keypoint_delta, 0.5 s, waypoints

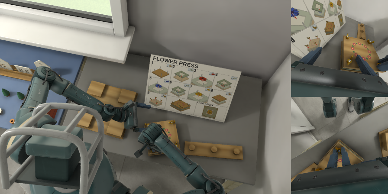R 26 1295 365, 0 100 0, -87 0 49, 13. L 15 1297 507, 88 48 6, 8 -2 -100, 110. Base. Camera 1358, 0 90 43, 100 0 0

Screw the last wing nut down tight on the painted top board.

R500502500488500494510500506 L500507500497510503496502503 B500500500
